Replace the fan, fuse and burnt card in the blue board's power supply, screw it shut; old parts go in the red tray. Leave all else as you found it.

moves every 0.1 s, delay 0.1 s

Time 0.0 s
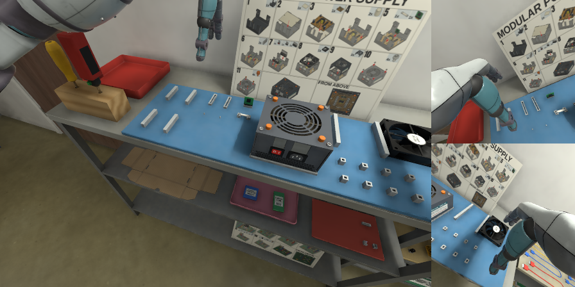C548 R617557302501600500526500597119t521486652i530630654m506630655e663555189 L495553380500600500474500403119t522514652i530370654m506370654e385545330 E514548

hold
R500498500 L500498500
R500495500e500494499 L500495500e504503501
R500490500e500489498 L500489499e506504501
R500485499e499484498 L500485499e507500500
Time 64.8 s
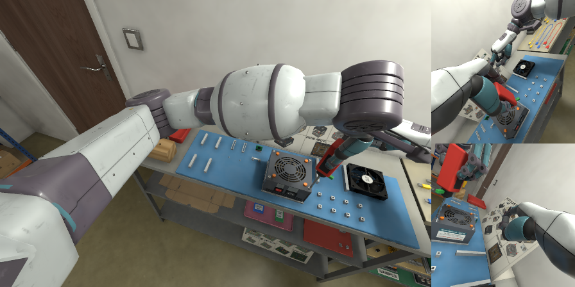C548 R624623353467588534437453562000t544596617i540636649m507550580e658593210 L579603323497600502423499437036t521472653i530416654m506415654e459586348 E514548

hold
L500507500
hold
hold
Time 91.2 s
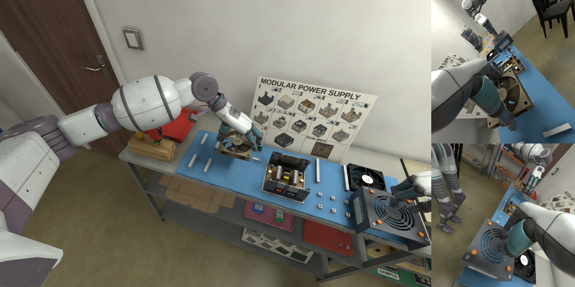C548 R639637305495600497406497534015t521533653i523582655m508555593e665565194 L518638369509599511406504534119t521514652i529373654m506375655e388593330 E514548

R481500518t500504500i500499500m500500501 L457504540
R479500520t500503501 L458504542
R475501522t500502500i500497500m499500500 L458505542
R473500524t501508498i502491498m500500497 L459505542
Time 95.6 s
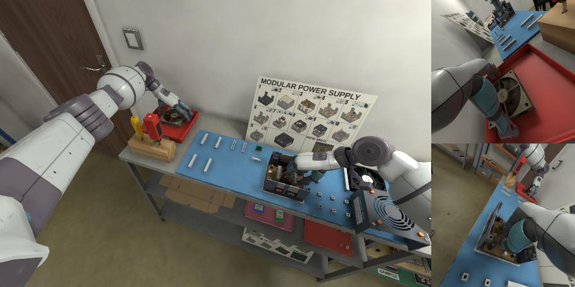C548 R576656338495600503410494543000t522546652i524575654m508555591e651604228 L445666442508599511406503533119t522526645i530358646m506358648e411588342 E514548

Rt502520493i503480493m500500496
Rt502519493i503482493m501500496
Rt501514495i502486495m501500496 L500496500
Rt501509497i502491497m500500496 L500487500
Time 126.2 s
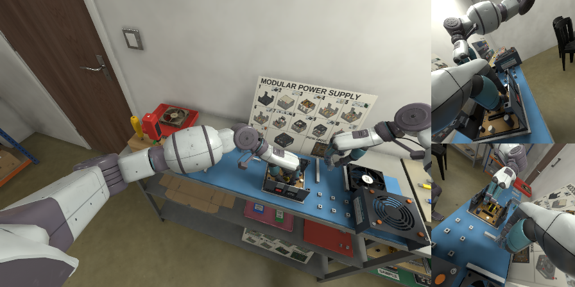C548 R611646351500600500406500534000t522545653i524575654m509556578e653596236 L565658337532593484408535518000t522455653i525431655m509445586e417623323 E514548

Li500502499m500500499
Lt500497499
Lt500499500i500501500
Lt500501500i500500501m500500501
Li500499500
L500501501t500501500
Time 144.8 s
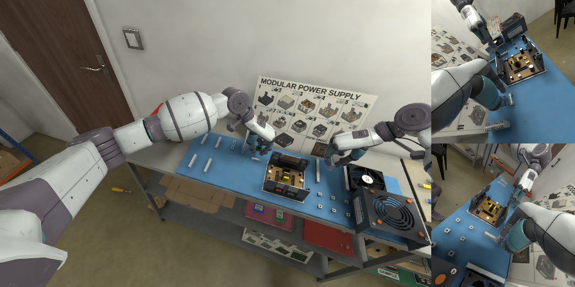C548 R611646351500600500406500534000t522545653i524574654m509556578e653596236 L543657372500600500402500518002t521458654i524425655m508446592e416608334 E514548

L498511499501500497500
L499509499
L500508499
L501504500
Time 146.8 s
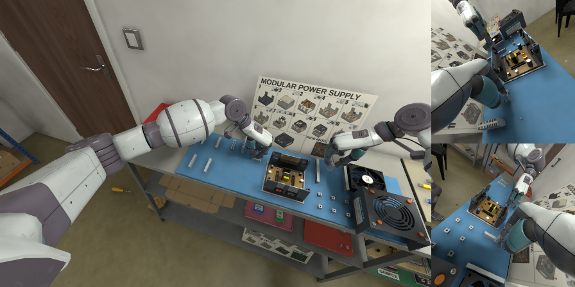C548 R611646351500600500406500534000t522545653i524574654m509556578e653596236 L543662371503600501402503518000t521451653i525434654m509446587e415611331 E514548

Lt500501500
Lt501494499i501503499m500500501
Lt501489497i501507497m500500496
Lt501487496i501509496
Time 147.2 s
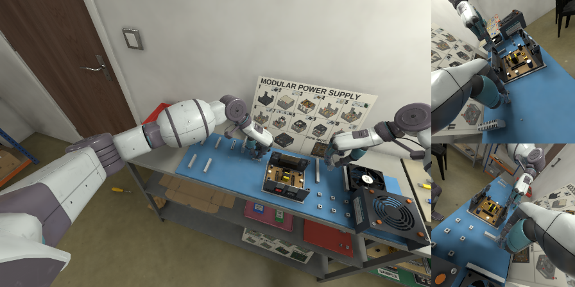C548 R611646351500600500406500534000t522545653i524574654m509556578e653596236 L543662371503600501402503518000t521452653i525435655m509446591e415611331 E514548

L501500500t501488497i501508497
L502499499500500501500t501495498i500502499m500501501
L502499499501500502500t501503499i499494500m500500503
Rt501509498 L502499499t501507500i499490501m500500504
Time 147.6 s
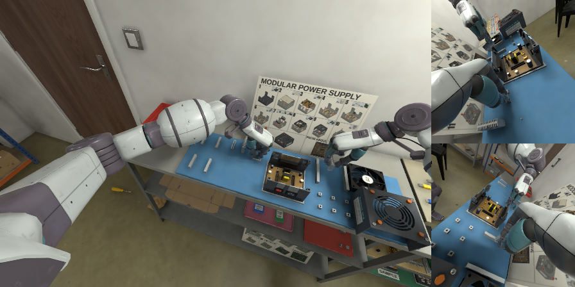C548 R611646351500600500406500534000t522545653i524574654m509556578e653596236 L543662371502600502402501518000t521452653i525434654m509446590e416611332 E514548

hold
L500501500t500505501
hold
hold
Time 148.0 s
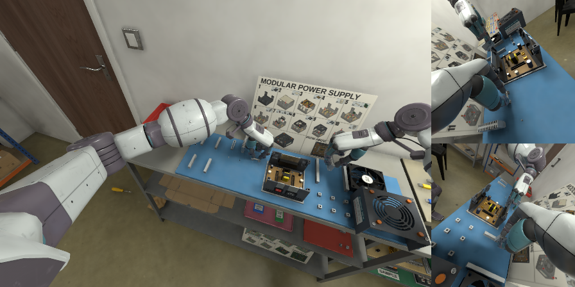C548 R611646351500600500406500534000t522545653i524574654m509556578e653596236 L543662371501600502402501518002t521458653i524426655m509446593e416611332 E514548

L500501500t500498500i500502500
Lt500494500i501506500
Li501507500
Lt500494500i501507500
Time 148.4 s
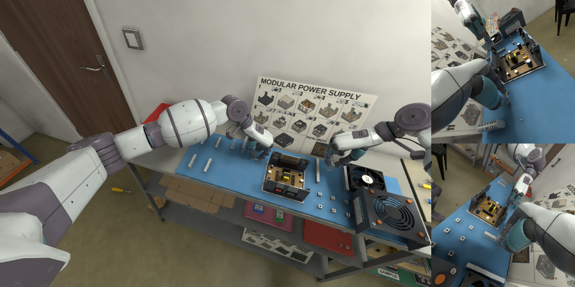C548 R611646351500600500406500534000t522545653i524574654m509556578e652596236 L543662371501600502402501518000t521455654i524428656m509446593e416611332 E514548

Lt500499499i500504499
Lt501495498i501507497m500500499
Lt501491497i502510496m500501496
Lt501488496i502513495
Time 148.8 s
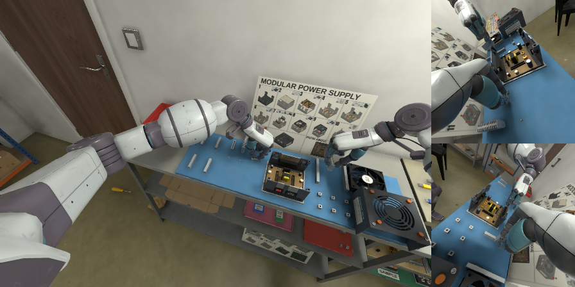C548 R611646351500600500406500534000t522545653i524574654m509556578e652596236 L543662371501600502402501518000t521455654i525430656m509446591e416611332 E514548

Lm500500496
Lm500500496
Lm500500496
Lm500500496
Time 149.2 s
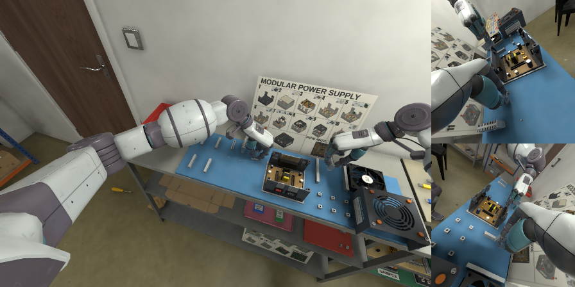C548 R611646351500600500406500534000t522545653i524574654m509556578e652596236 L543662371502600502402501518000t521455653i524430656m509446586e416611332 E514548

hold
Lm500500496
hold
Lm500499497
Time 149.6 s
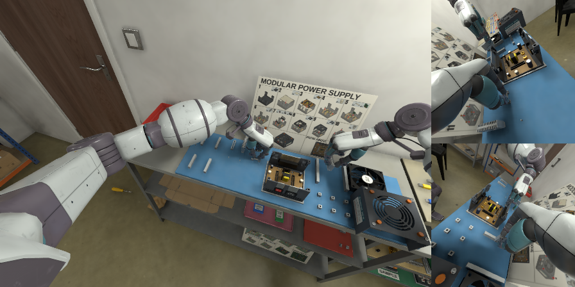C548 R611646351500600500406500534000t522545653i524574654m509556578e652596236 L543662371502600502402501518000t521455653i524430656m509446582e416611332 E514548

hold
hold
L500499500m500499498
hold
L500498500
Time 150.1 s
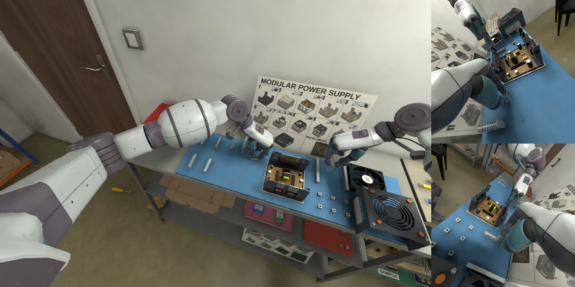C548 R611646351500600500406500534000t522545653i524574654m509556578e652596236 L543662371501600502402501518000t521455653i524430656m509444579e416611332 E514548

L500497500
L500496500
L500496500
hold
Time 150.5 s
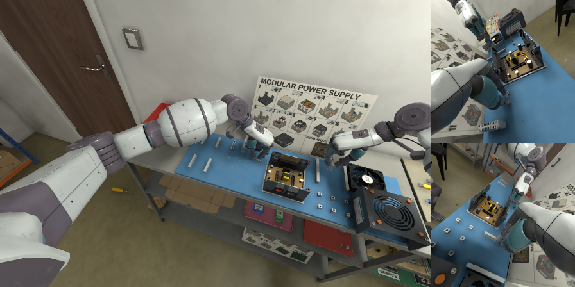C548 R611646351500600500406500534000t522545653i524574654m509556578e653596236 L543661371501600502402501518000t521455653i524430655m509444578e416610332 E514548

hold
hold
L500490500
Rt502509497i501492498 L499481498
L498478489
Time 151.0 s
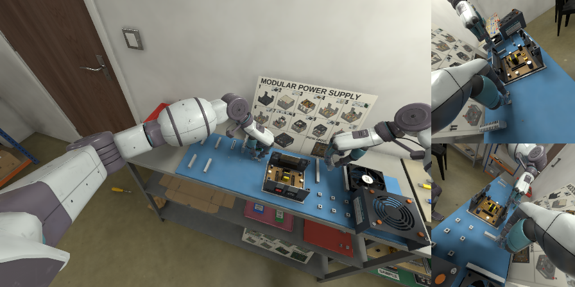C548 R611646351500600500406500534000t522545653i524574654m509556578e652596236 L543658371502600502402501518000t521455653i524430655m509444578e415609333 E514548

L496485476e488494500
L495490464
L496493457
L505496456
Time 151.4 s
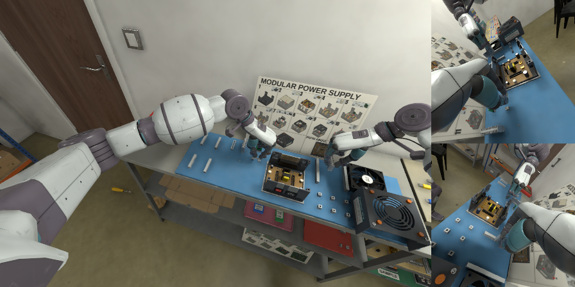C548 R611646351500600500406500534000t523545653i524575655m509556578e652596236 L542652363501600502402501518000t521455653i524430655m509444578e411607332 E514548

L517498460
L531500467499500501500
L539503472
L540503478498499501500
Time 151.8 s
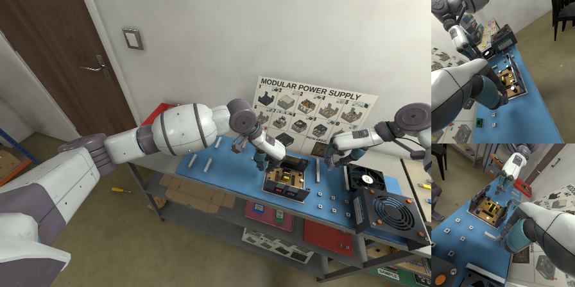C548 R611646351500600500406500534000t523545653i524575655m509556578e653596236 L548651346501600502402501518000t521455653i524430655m509444578e413611331 E514548

L535504483
L527503487
L519502491499500500500
L510500496
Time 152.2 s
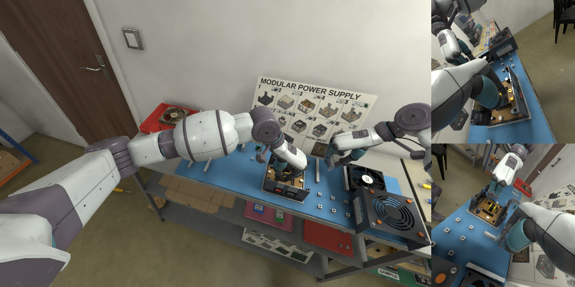C548 R611646351500600500406500534000t523545653i524575655m509556578e652596236 L563653338500600500402500517000t521455653i524430655m509444578e428615332 E514548

L503500499
hold
hold
L501504499502500501500
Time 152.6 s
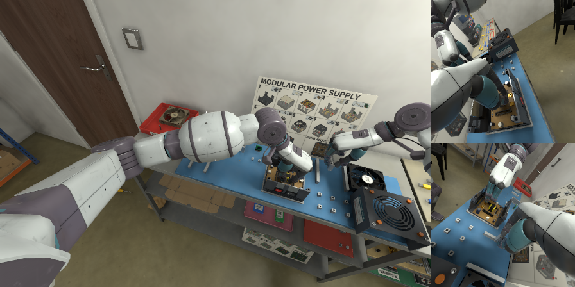C548 R611646351500600500406500534000t523545653i524575655m509556578e652596236 L564653337500600499402500517000t521455653i524430655m509444578e429615332 E514548

L502507498503500503500
L503510497504500505500
L503509498504500505500
L502508499503500505500
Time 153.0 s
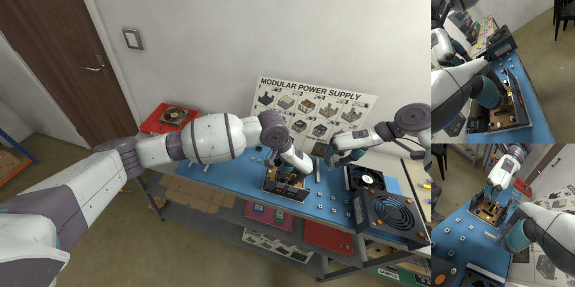C548 R611646351500600500406500534000t523545653i524575655m509556578e653596236 L565656336495600504402495517000t521455653i524430655m509444578e432615333 E514548

Rt500508498 L501507499
L500504499500500502500
L500503500500500501500
hold
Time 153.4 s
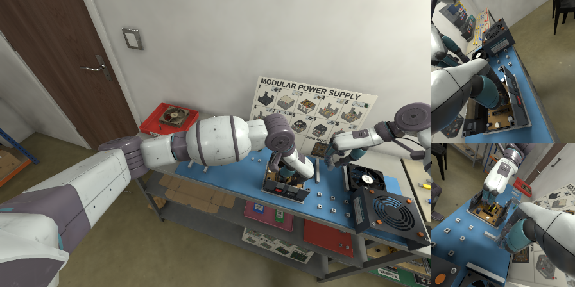C548 R611646351500600500406500534000t522545653i524575654m509556578e653596236 L565658336491599505402490517000t521455653i524430655m509444578e434614333 E514548

L500502500
L500501499
L502501499i501506498
L503500499
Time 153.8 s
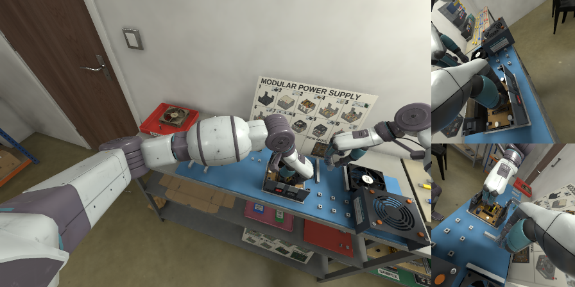C548 R611646351500600500406500534000t522545653i524575654m509556578e653596236 L565659336491599506402490517000t520453653i525437653m509444578e434615333 E514548

L503500499t501502501i499491502m500501510
Lt501505501i498488502
L502501499t501505500m500500508
Lt501504499m500500507
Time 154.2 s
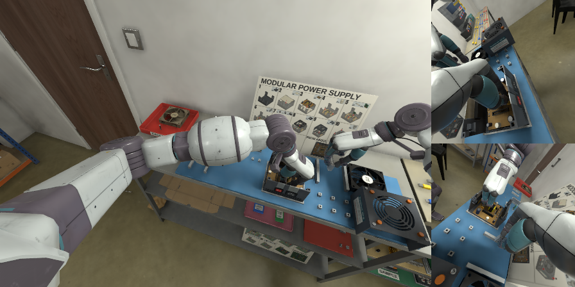C548 R611646351500600500406500534000t522545653i524575654m509556578e653596236 L566659336491599506402490517000t521456654i524428655m509446587e435615333 E514548

Li500498500m500501504
Lm500500503
hold
L499499500498502497500t500500501
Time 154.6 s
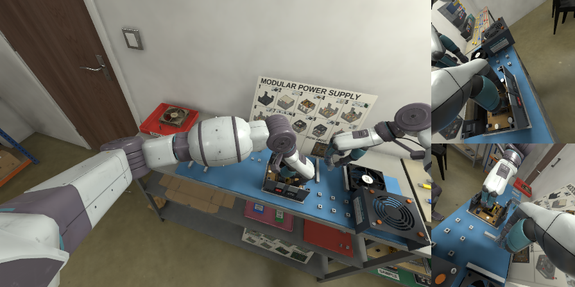C548 R611646351500600500406500534000t522545653i524575654m509556578e653596236 L566659336491599506402490517003t521459653i524425655m509446592e435615333 E514548

L497499500497505494500
L495500500496506492500
L496500500495506493500t500499500
L497502500496504495500e491501498
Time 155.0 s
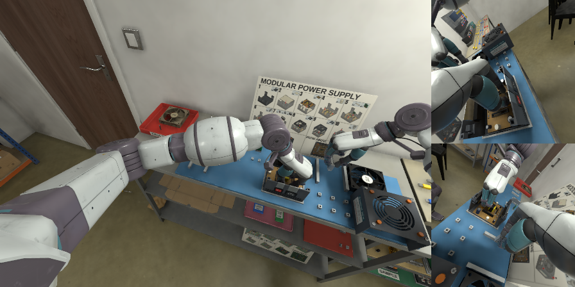C548 R611646351500600500406500534000t522545653i524575654m509556578e653596236 L565659336499600501403499524003t521459654i524425655m509446593e430616331 E514548

L499503500498502497500
L499505500499500498500
Rt500507498 L500504500
L500505500
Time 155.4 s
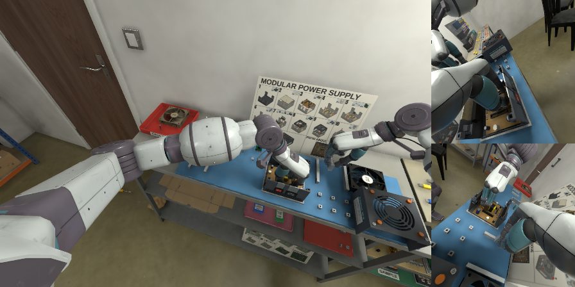C548 R611646351500600500406500534000t522545653i524575654m509556578e652596236 L565660336503600499404504526003t521459653i524425655m509446593e428617331 E514548

L500505500
L499505500
L499505501
L499505501500500500500
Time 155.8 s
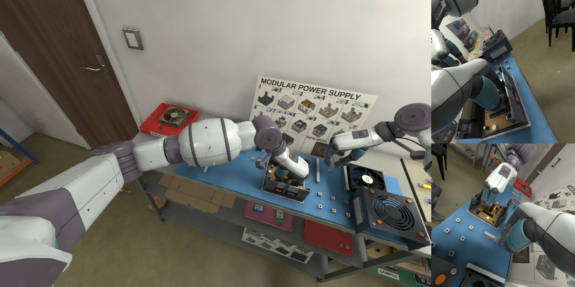C548 R611646351500600500406500534000t522545653i524575654m509556578e653596236 L565660336504600499404504526003t521459653i524425655m509446593e428617330 E514548

hold
hold
L500501500499500499500
L501498500499500498500
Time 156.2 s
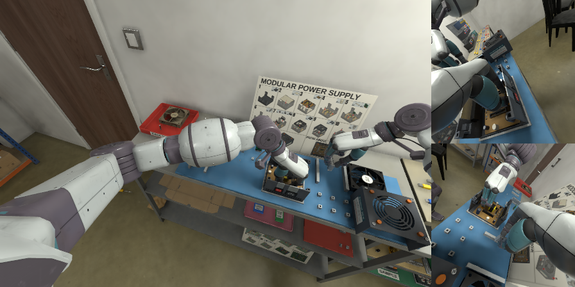C548 R611646351500600500406500534000t522545653i524575654m509556578e653596236 L565660336504600498404505526003t521459653i524425655m509446593e428617330 E514548

L501499500
L500502500
L500505500
L500506500
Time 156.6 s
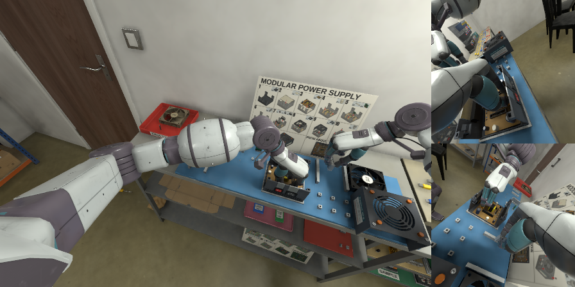C548 R611646351500600500406500534000t522545653i524575654m509556578e653596236 L565660336506600498404506526002t521458653i524425655m509446593e427618330 E514548

hold
Li500501500
hold
hold
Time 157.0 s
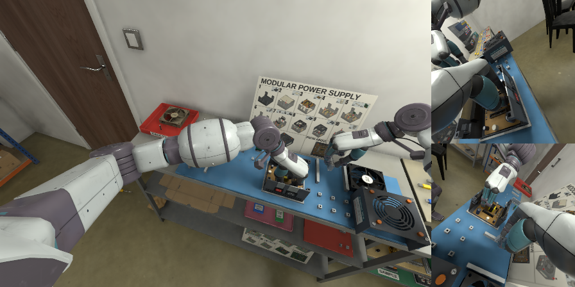C548 R611646351500600500406500534000t522545653i524575654m509556578e653596236 L565660336505600498404506526002t521458653i524425655m509446593e427618330 E514548

hold
L500498501500497501500
L501489502501495503500t501501500i500500499
L501482503501494504500
L501479503501494504500i500499500
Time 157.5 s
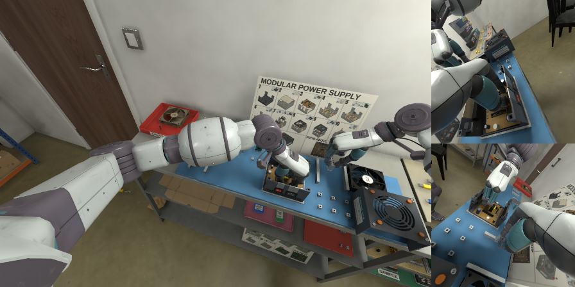C548 R611646351500600500406500534000t522545653i524575654m509556578e652596236 L565656336502600499402502521003t522459653i524426654m509446593e428616331 E514548

L500488501
L501495500
hold
hold
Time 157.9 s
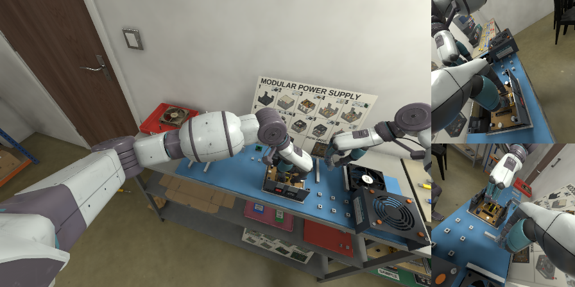C548 R611646351500600500406500534000t522545653i524575654m509556578e653596236 L565653337500600499402500517003t522459653i524425655m509446593e429614332 E514548

L499505499500502499500t500501500i500499500
L497511499500505498500
L496514498499506497500
L496513499499505497500
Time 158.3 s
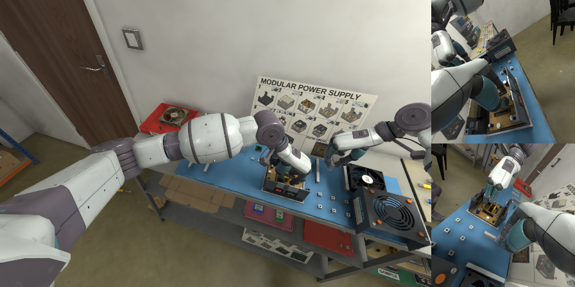C548 R611646351500600500406500534000t522545653i524575654m509556578e652596236 L564656337502600499402502522004t522460653i524424655m509446593e428615332 E514548

L498510499499503498500
L499508500
L500505500
L500504500
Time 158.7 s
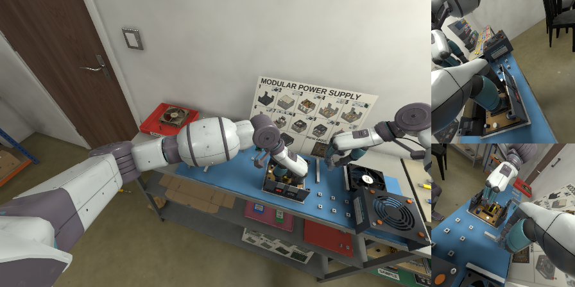C548 R611646351500600500406500534000t522545653i524575654m509556578e653596236 L564660336504600498403504525005t522460653i524424655m509446593e427617330 E514548

L500503500
L500504500
Rt501507498 L499505500i499499500
L500505500
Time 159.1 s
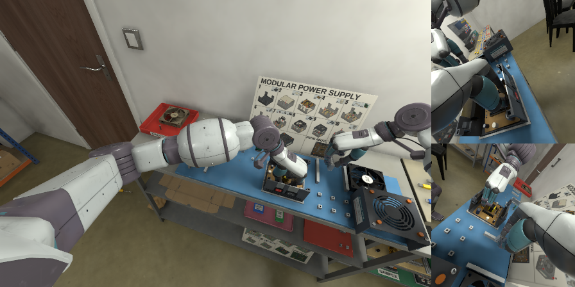C548 R611646351500600500406500534000t522545653i524575654m509556578e653596236 L564660336504600498403505525004t522460653i524424655m509446593e427618330 E514548

hold
hold
Lt499500500i499499501
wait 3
L499497500t500501500i499496500
L500489501t500505500i499492500
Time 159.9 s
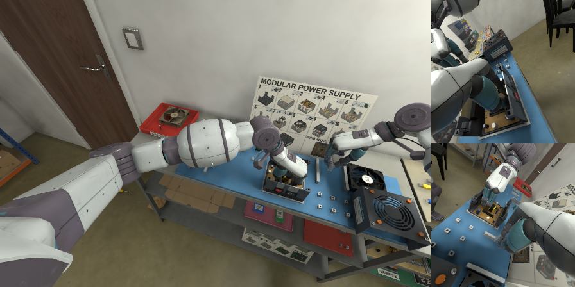C548 R611646351500600500406500534000t522545653i524575654m509556578e653596236 L564660336505600498403505525004t521460653i524425655m509446593e427618330 E514548

L502478505t500509500i498489500
L505472511t500509500i499492500
L509479523
L512491534501501500500
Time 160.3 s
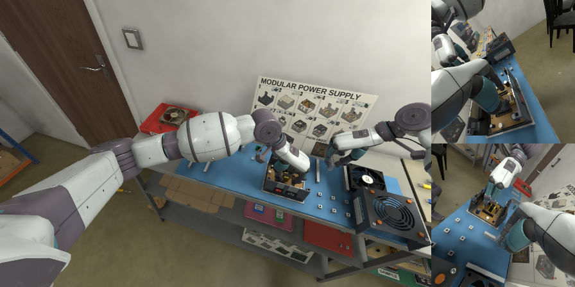C548 R611646351500600500406500534000t522545653i524575654m509556578e653596236 L565652339504600498403504525019t521469653i522414655m509445593e430613333 E514548

L512501532502501501500
L509505522505501501500e512491507
L505506511506502501500
L502506504506502501500
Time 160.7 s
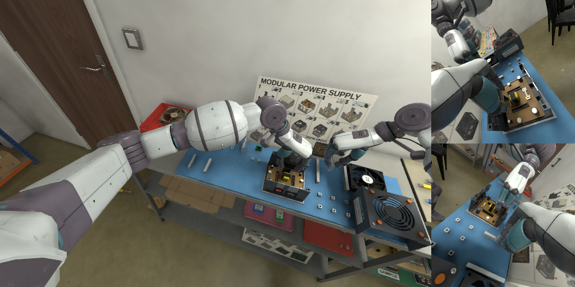C548 R611646351500600500406500534000t522545653i524575654m509556578e652596236 L569652350503600502404502527020t521470653i522413655m509445593e435610336 E514548

hold
hold
hold
hold
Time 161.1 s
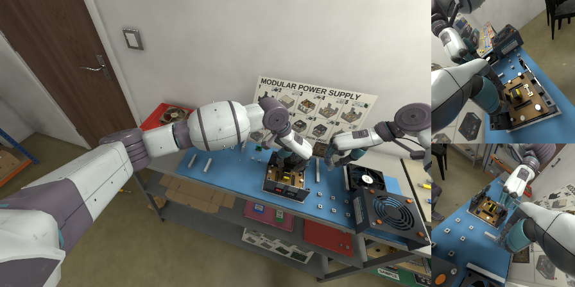C548 R611646351500600500406500534000t522545653i524575654m509556578e653596236 L570653352502600506404500528020t521470653i522413655m509445593e435610336 E514548

L500507500
L500513501
L499516501
L499514501
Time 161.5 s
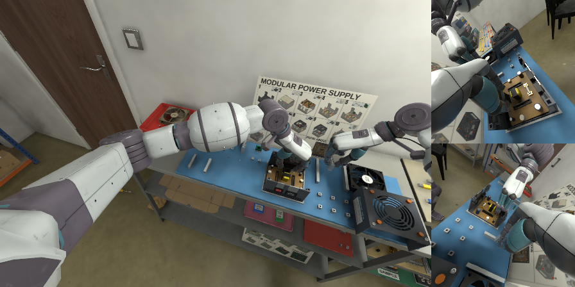C548 R611646351500600500406500534000t522545653i524575654m509556578e653596236 L570656352502600506404500528020t521470653i522413655m509445593e435611335 E514548

L500509500
hold
hold
Lt500498500i500503500
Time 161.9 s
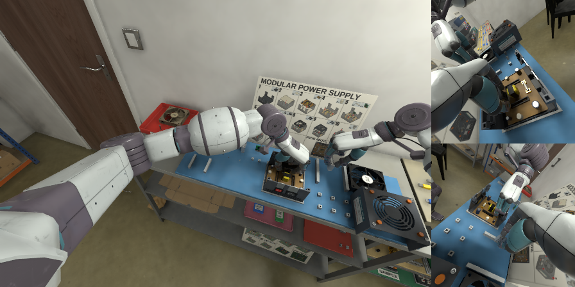C548 R611646351500600500406500534000t522545653i524575654m509556578e653596236 L570660352502600506404500528020t521470653i522413655m509445593e435613334 E514548

Lt501495500i501506500
Li501506500
Lt500496500i501506500
Lt500497500i500503500
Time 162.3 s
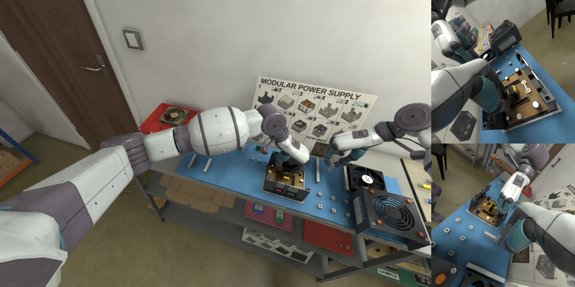C548 R611646351500600500406500534000t522545653i524575654m509556578e653596236 L570660352502600506404500528014t522466653i523418655m509446593e435613334 E514548

Lt500497500i500501499
Lt500499500i500505499
Lt500497499i501507498m500500497
Lm500501496
Lt500496499i501507499m500500496
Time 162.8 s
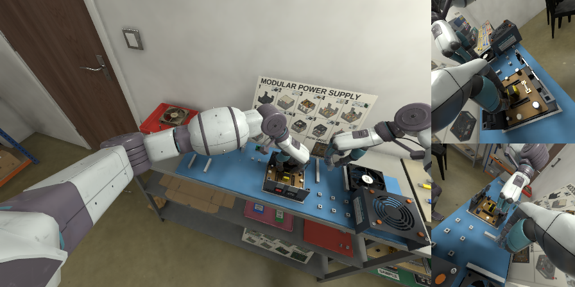C548 R611646351500600500406500534000t522545653i524575654m509556578e652596236 L570660352502600506404500528012t522465653i523421655m509446590e435613334 E514548

Lt500495499i501506499m500500496
L499500500m500500496
Lm500500496
hold
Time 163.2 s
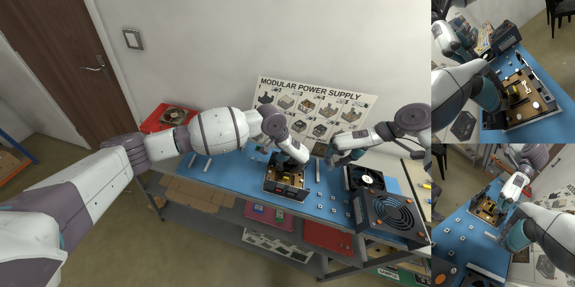C548 R611646351500600500406500534000t522545653i524575654m509556578e652596236 L569660352502600506404501528011t521465653i523421655m509446585e435613334 E514548

hold
Lt501489497i502512497
Lt502480494i503521493
Lt503472491i505528490m500499498
Lm500500497
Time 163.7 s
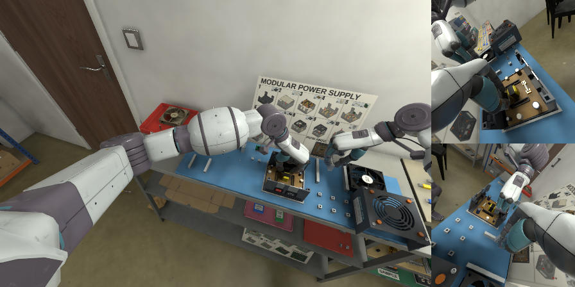C548 R611646351500600500406500534000t522545653i524575654m509556578e652596236 L569660352502600506404501528010t522464653i523422655m509445584e435613334 E514548

L498499501499500496500i504528489m500500497
L496499502498500492500t500486495i501515493m500499497
L495499503496500489500t500486495i501512495
L495499503495500488500t498511503i498488504m500501513
